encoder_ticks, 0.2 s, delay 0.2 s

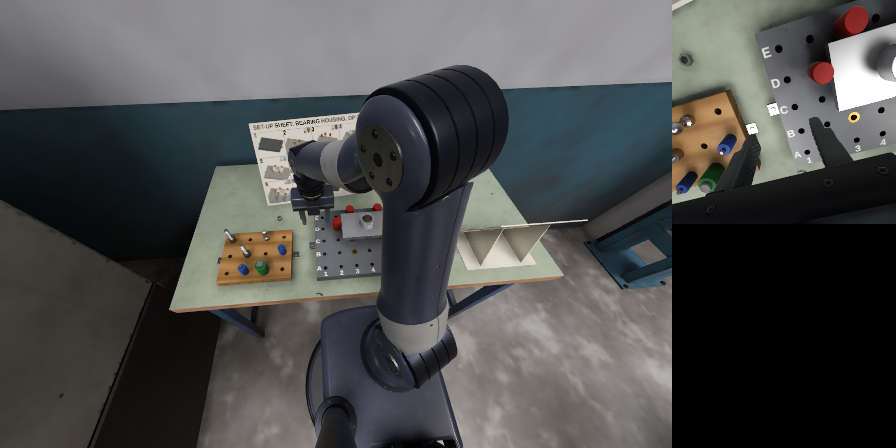R joints -26 25 97 -1 58 26, 417 175 148, 0 -1 -100, 2 -100 1, 58. Torso joints 530. Base. Head -5 55. Camera 13 148 695, 57 -5 -82, -8 -100 0
1749,2338,3151,2041,2704,2341,58,530,0,0,2048,1993,2674

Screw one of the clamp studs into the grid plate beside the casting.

1604,2396,3061,2046,2734,2489,58,530,0,0,2048,1993,2674
